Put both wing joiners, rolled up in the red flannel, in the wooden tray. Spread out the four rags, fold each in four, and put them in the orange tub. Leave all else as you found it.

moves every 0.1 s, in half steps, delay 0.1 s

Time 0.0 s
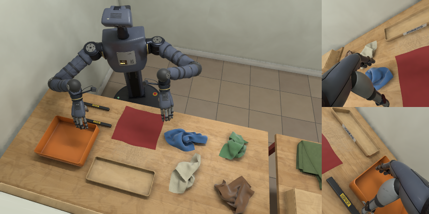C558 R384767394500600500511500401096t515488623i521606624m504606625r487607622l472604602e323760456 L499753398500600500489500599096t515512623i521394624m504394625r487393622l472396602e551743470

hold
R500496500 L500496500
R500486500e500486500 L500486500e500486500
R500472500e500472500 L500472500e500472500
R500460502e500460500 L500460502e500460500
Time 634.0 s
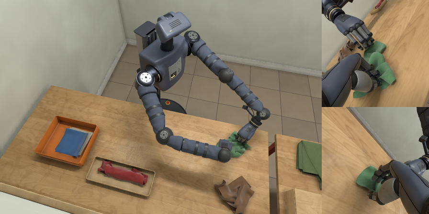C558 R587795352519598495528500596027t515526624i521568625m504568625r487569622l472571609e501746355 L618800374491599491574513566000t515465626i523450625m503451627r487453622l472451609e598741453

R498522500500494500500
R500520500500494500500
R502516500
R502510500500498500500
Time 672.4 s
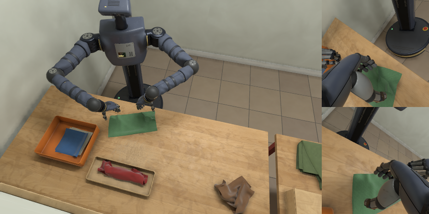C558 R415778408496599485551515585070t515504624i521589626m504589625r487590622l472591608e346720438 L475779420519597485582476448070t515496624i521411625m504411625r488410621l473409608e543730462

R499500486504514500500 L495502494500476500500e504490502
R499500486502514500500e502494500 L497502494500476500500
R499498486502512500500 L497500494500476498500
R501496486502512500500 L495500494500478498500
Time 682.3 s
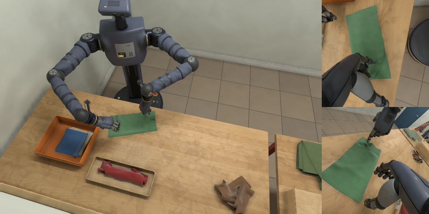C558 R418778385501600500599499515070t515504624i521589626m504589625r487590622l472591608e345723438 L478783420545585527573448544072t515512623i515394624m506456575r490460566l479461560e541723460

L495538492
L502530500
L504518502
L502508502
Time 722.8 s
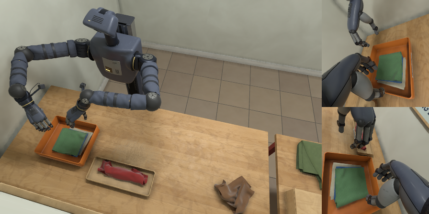C558 R341746378500600501560501420050t515514624i521579625m504580625r487580622l472582609e298706468 L384747381499600500594501535050t515486624i521421625m504420626r488420621l473419610e486708384

R511486529500532500500 L554486495500472498500
R511488529500534500500 L554486493502472500500
R511486529500534500500 L554486493500470500500
R511486531500534500500 L556486495500470498500e542482516
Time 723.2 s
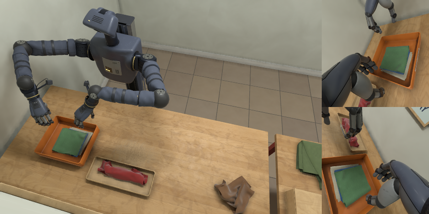C558 R343743384500600500538500408050t515514624i521579625m504580625r487580622l472582609e296702476 L395744380499600500584501554050t515486624i521421625m504420626r488420621l473419610e496705387

R513486531500534500500 L556486495500472498500e540484517
R513488531502532500500 L554486493500472500500e540488517
R511486529502532500500 L554486493500472500500e536490517
R511488529500534500500 L554488493502472498500e536490517
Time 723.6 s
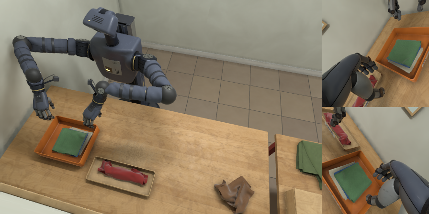C558 R346740391500600500514501401050t515514624i521579625m504580625r487580622l472582609e296698480 L407741378499600499570501571050t515486624i521421625m504420626r488420621l473419610e505702390

R511488531500534500500 L554486493500470500500
R511486531500532500500e509472511 L554486495500472500500
R510486527500530500500 L548486496500474498500
R510490523502526500500 L542488496500478498500
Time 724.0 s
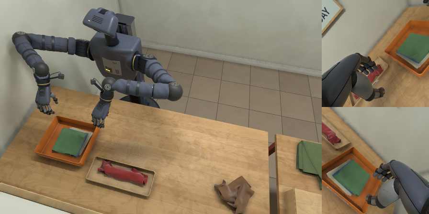C558 R348738397500600500490500401050t515514624i521579625m504580625r487580622l472582609e297693483 L419738377499600500554501584050t515486624i521421625m504420626r488420621l473419610e513701394

R508494517502520500500 L532492495500482500500
R505494512500514502500 L524496496502488500500
R503496508 L512496499
R500498502500502500500 L504498502500498498500
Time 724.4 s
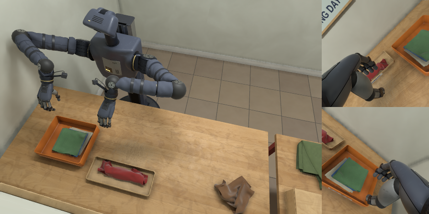C558 R349736401499600500476500403050t515514624i521579625m504580625r487580622l472582609e299690484 L425737376499600500543500590050t515486624i521421625m504420626r488420621l473419610e517701397

R500500500
hold
B500500501
B500500504
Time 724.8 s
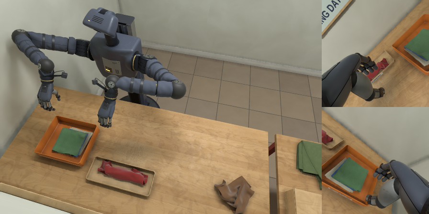C558 R349736401500600500476500403050t515514624i521579625m504580625r487580622l472582609e299690484 L425737377500600500543500590050t515486624i521421625m504420626r488420621l473419610e517700397

B499500509
B499500515
B498500520
L502500500 B497500526
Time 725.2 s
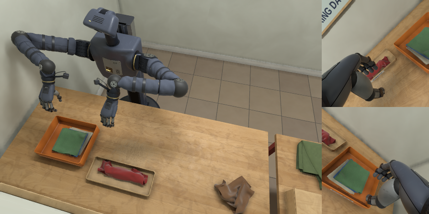C558 R352736399500600500479500402050t515514624i521579625m504580625r487580622l472582609e299690481 L429736377500600500540500592050t515486624i521421625m504420626r488420621l473419610e519700399

B497500532
B497500538
B496500544
R502500500 L502500500 B495500549
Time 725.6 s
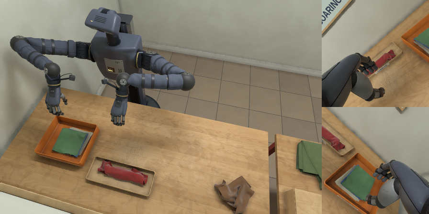C558 R364736393500600500489500401050t515514624i521579625m504580625r487580622l472582609e302690470 L443737379500600500530500595050t515486624i521421625m504420626r488420621l473419610e529700409

B495500553
B495500558
B495500562
B494500567
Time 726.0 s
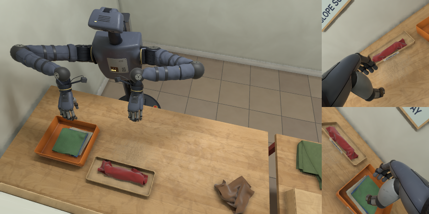C558 R383736386500600500506500400050t515514624i521579625m504580625r487580622l472582609e309689452 L464736385500600500514500599050t515486624i521421625m504420626r488420621l473419610e543701429

R502500500 B494499571
B493499574
B493499576
B493499578
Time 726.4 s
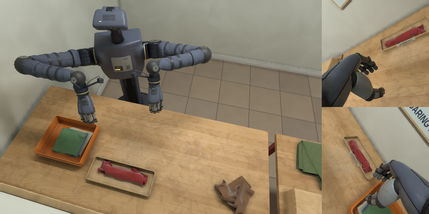C558 R410736381500600500527500404050t515514624i521579625m504580625r487580622l472582609e323689430 L488737398500600500492500600050t515486624i521421625m504420626r488420621l473419610e556701457

B493499581
L500500500 B493499584
L502500502 B493499585
B492499585
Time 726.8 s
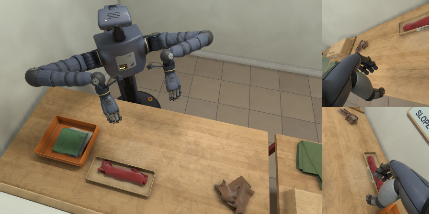C558 R441736383500600500550500413050t515514624i521579625m504580625r487580622l472582609e344689410 L512737419500600500468500595050t515486624i521421625m504420626r488420621l473419610e563701492

B492499585
B493499585
L498498500500498500500 B493499585
B492499585
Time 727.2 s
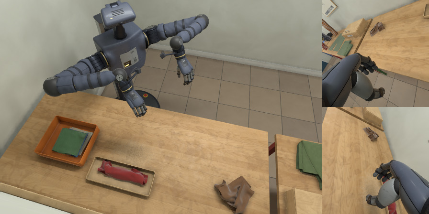C558 R471736394500600500571500429050t515514624i521579625m504580625r487580622l472582609e370689394 L531737447500600500445500583050t515486624i521421625m504420626r488420621l473419610e562701530

B493499584
B493499581
B493499579
B493499576
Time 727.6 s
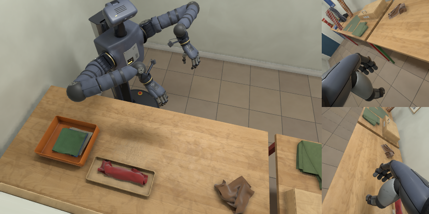C558 R497736411499600500586500449050t515514624i521579625m504580625r487580622l472582609e400689386 L542737477500600500425500567050t515486624i521421625m504420626r488420621l473419610e551701566

B494499574
B494499570
B494498567
B495498562
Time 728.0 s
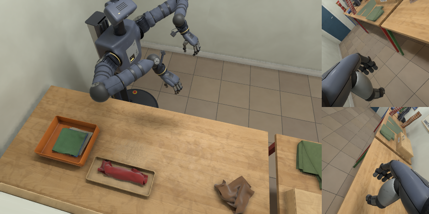C558 R515736430500600500595500469050t515514624i521579625m504580625r487580622l472582609e426689386 L545736505500600500413500549050t515486624i521421625m504420626r488420621l473419610e534701594

L498500498 B496498557
R500500498 B496498553
B496498549
B496499543
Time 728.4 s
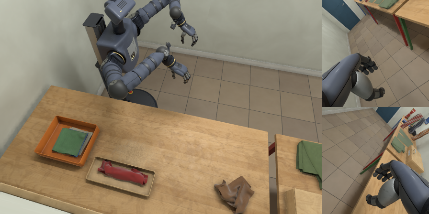C558 R526736448500600500599500485050t515514624i521579625m504580625r487580622l472582609e447689389 L543737526500600500406500533050t515486624i521421625m504420626r488420621l473419610e516701613

B497499537
R498500498 B498499531
L502500498500502500500 B498499526
L502500498 B498499521
